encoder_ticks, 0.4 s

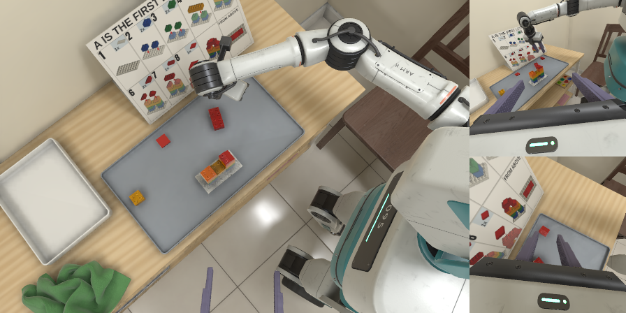R joints 85 14 -91 60 -112 105 135, 575 -206 101, 0 -45 -89, -100 0 0, 48. L joints -18 33 48 141 111 -90 145, 303 221 243, 41 -82 -41, -89 -46 2, 128. Torso joints 337. Camera 357 168 1029, 11 -20 -97, -86 -50 0
3014,2202,1018,2732,773,3245,3581,48,1843,2420,2597,3648,3308,1022,3692,128,337

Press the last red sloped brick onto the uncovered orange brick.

2989,2165,1041,2546,790,3225,3634,49,1843,2420,2597,3647,3308,1022,3692,128,337
